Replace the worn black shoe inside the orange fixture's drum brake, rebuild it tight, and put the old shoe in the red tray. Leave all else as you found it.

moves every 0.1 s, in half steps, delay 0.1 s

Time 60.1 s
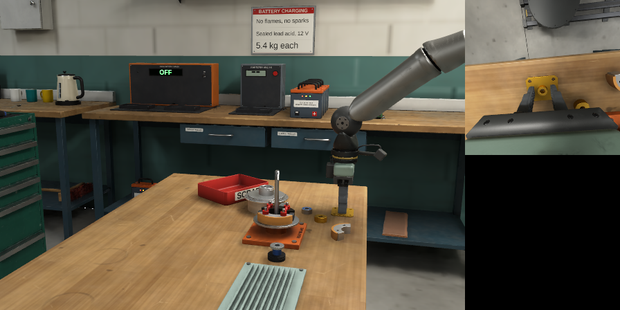C511 R572598553501600500473500404032e638490516

R496466497
R487440492
R475422480500500498540
R458418467499500496540
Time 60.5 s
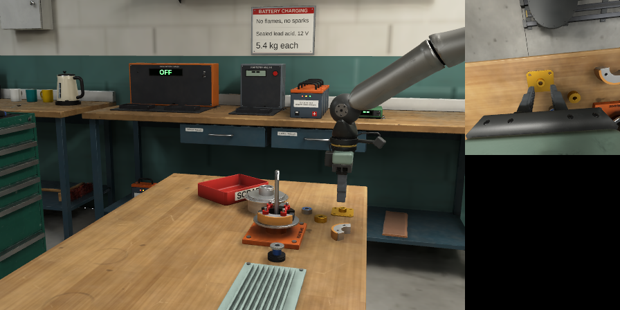C511 R570588551501600500473500404032e640488513

R446422457499498496530
R440428454499500496500e479506503
R435434450499500494500
R431442447497500493500
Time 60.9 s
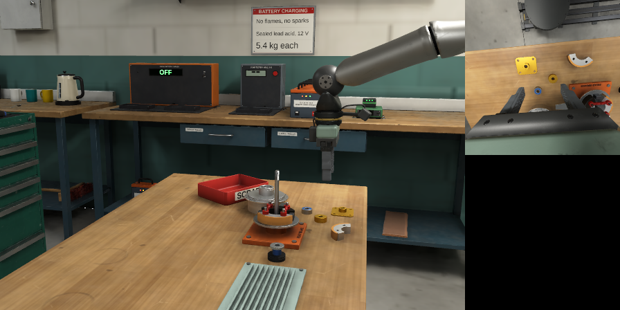C511 R558571542504600499473500404074e638488511

R428450442497500493500
R426456442499500494500
R422464440499500494500
R421474437499500494500
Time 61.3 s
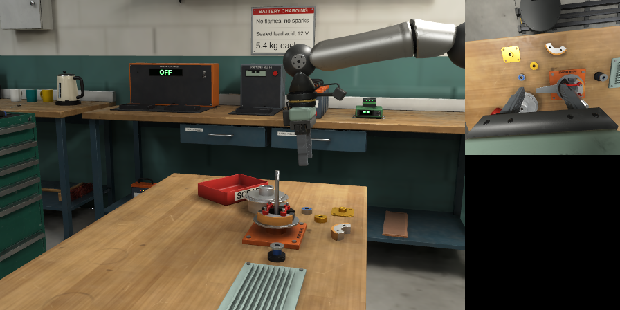C511 R544561531509600498473500404074e627493513

R420492439499500496500
R420514439498500498500
R435540452498500498500
R458566467
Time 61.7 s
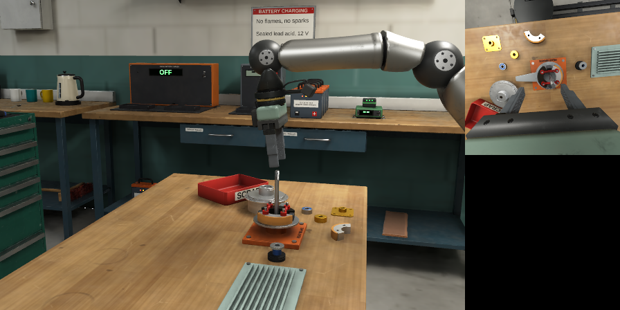C511 R524559516513599497473500404074e609503512

R478576485
R491570495500500500500
R498558500
R502548500
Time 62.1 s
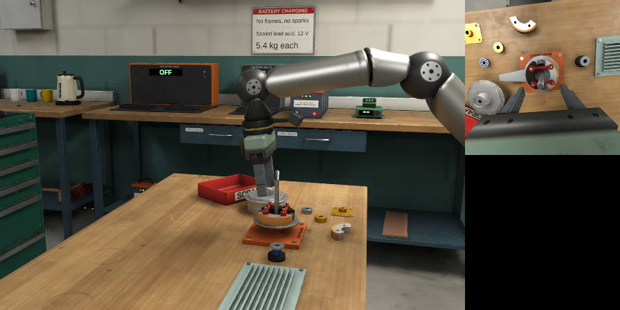C511 R520575513514599497473500404074e602509511

R502538500
R500530500
R500520500
R500512500
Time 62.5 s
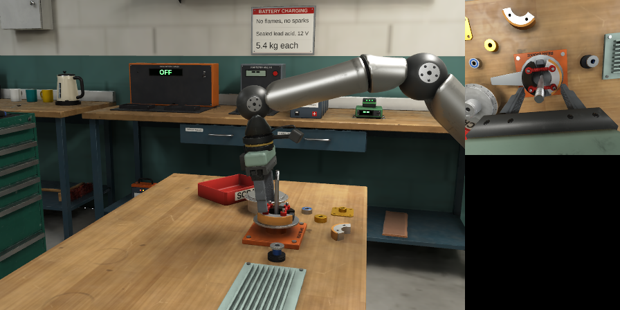C511 R520583513513599496473500404074e601510512

R500506500
hold
R500502500500500500460
R500500500500500500460
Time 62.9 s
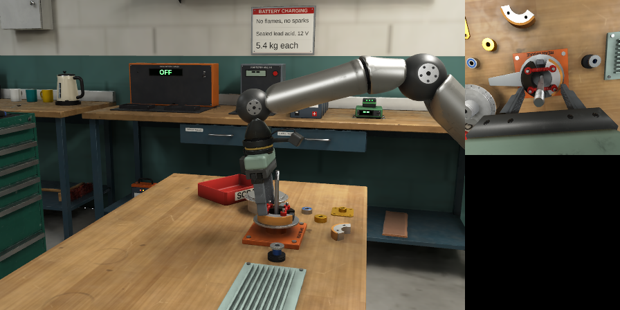C511 R520584513513599496473500404071e601510512

R500500500500500500460
R500500500500500500490
R500500500500500500490
R500500500500500500490
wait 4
R500478500
R500454500
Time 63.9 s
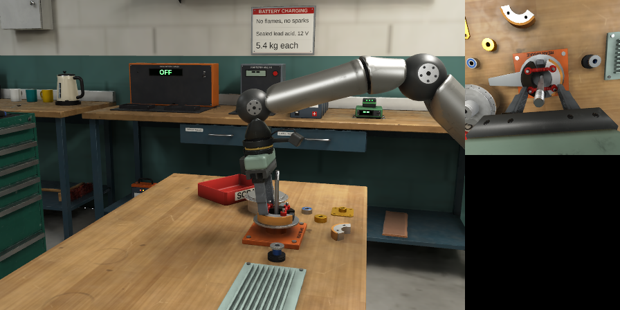C511 R520584513514599496473500404061e601510512

R500430500
R500416500
R500412500
R501418496
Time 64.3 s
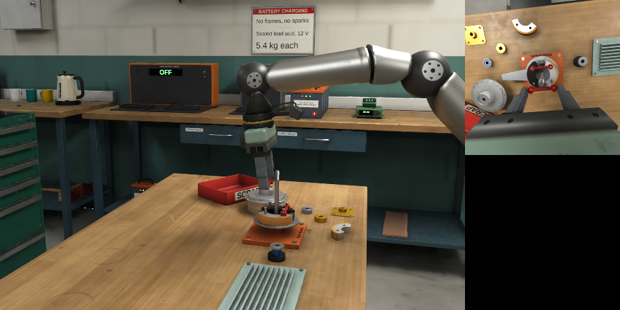C511 R520567513513599496473500404061e602508511

R508440485500496500500
R519464469500490500500
R533490446500478500500e532470489
R544510426500464498500
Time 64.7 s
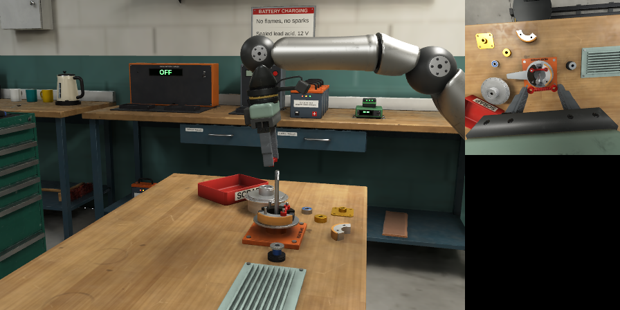C511 R523556508513599497479500402061e604506508

R549524420500448500500
R549534420500434500500
R546540424500426500500
R544544426500420500500
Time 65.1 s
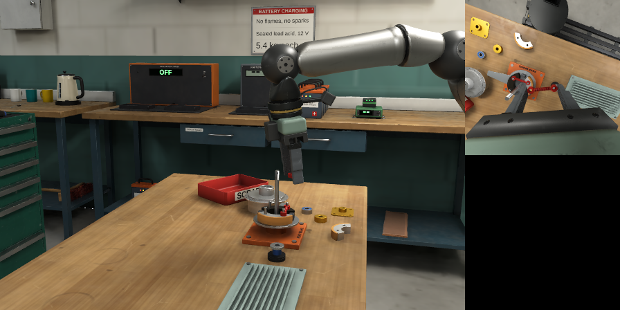C511 R533562491513599504522500403061e613498504

R541548427498418500500
R539552431500420500500
R539560433500424500500
R536566435500428500500
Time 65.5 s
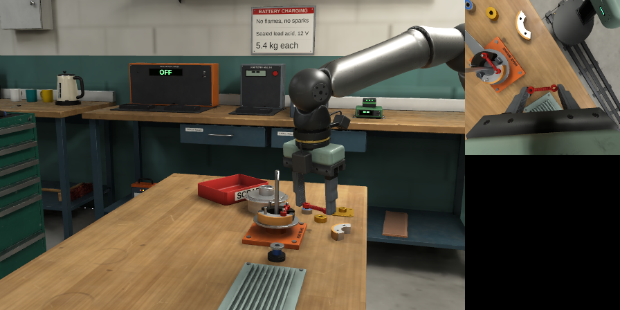C511 R541572477510599510570501429061e619495500

R533572444500440500500
R527576454500456500500
R517570468500472500500e475514502
R509560483498486500500e475516504
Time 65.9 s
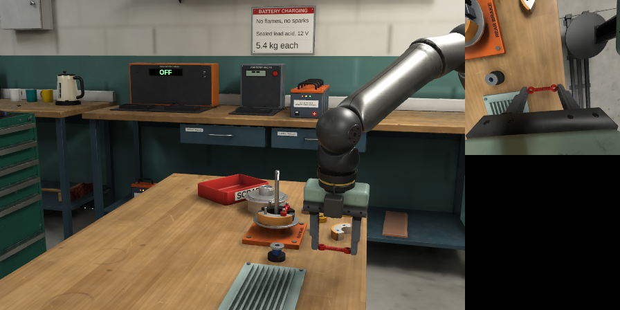C511 R549590463504599514595500470061e618495497

R503544494e482512501
R500528498500500500500
R500514500
hold
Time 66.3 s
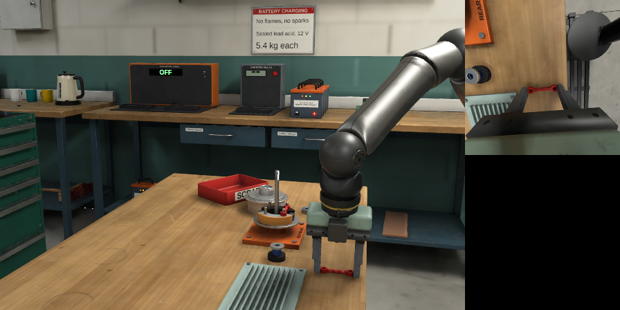C511 R549599461504599514596500474061e614498498

hold
R500500500
hold
R500500500500500500513
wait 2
